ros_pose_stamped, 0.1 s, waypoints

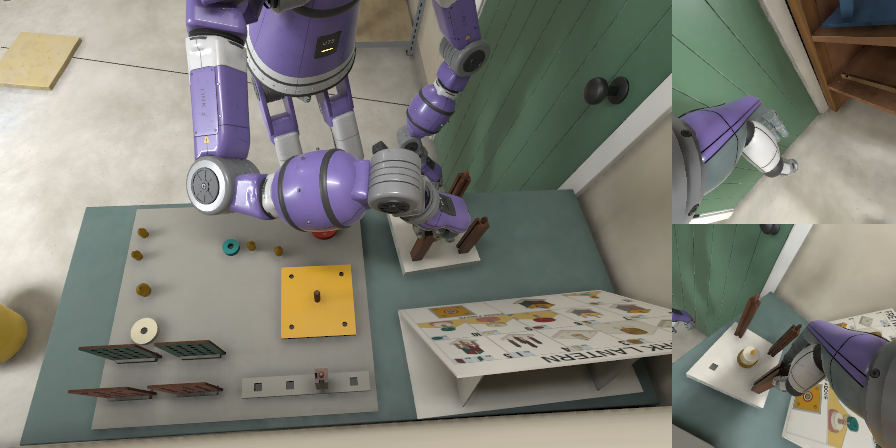R 483 1 957, 0 -2 -100, 31 95 -2, 7, tips 15 30 124, 16 60 125, 7 44 63, -10 42 56. L 168 302 471, -5 -6 -100, -64 -77 8, 40, tips 15 -19 124, 21 -74 125, 4 -74 125, -12 -75 122. Base. Camera 682 -299 1572, -41 22 -89, 43 90 2
right_pose: {position: {x: 0.4826, y: 0.0014, z: 0.9571}, orientation: {x: 0.158, y: 0.987, z: -0.009, w: 0.002}}
right_gripper: {position: 0.0068}
right_thumb: {thumb_x: 0.0152, thumb_y: 0.0303, thumb_z: 0.1239}
right_index: {index_x: 0.0156, index_y: 0.0599, index_z: 0.1251}
right_middle: {middle_x: 0.0068, middle_y: 0.0443, middle_z: 0.0630}
right_ring: {ring_x: -0.0102, ring_y: 0.0423, ring_z: 0.0558}
left_pose: {position: {x: 0.1682, y: 0.3022, z: 0.4714}, orientation: {x: 0.940, y: -0.339, z: -0.015, w: 0.038}}
left_gripper: {position: 0.0399}
left_thumb: {thumb_x: 0.0152, thumb_y: -0.0192, thumb_z: 0.1241}
left_index: {index_x: 0.0209, index_y: -0.0738, index_z: 0.1252}
left_middle: {middle_x: 0.0041, middle_y: -0.0744, middle_z: 0.1252}
left_ring: {ring_x: -0.0124, ring_y: -0.0751, ring_z: 0.1217}
base: {forward: 0.0000, left: 0.0000, turn_left: 0.000}

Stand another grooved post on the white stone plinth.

right_pose: {position: {x: 0.4826, y: 0.0013, z: 0.9570}, orientation: {x: 0.158, y: 0.987, z: -0.009, w: 0.002}}
right_gripper: {position: 0.0132}
right_thumb: {thumb_x: 0.0153, thumb_y: 0.0250, thumb_z: 0.1241}
right_index: {index_x: 0.0149, index_y: 0.0652, index_z: 0.1254}
right_middle: {middle_x: 0.0067, middle_y: 0.0443, middle_z: 0.0629}
right_ring: {ring_x: -0.0101, ring_y: 0.0424, ring_z: 0.0557}
left_pose: {position: {x: 0.1686, y: 0.3022, z: 0.4721}, orientation: {x: 0.939, y: -0.343, z: -0.014, w: 0.038}}
left_gripper: {position: 0.0402}
left_thumb: {thumb_x: 0.0154, thumb_y: -0.0189, thumb_z: 0.1242}
left_middle: {middle_x: 0.0041, middle_y: -0.0747, middle_z: 0.1254}
left_ring: {ring_x: -0.0124, ring_y: -0.0750, ring_z: 0.1217}
base: {forward: 0.0002, left: 0.0002, turn_left: 0.000}
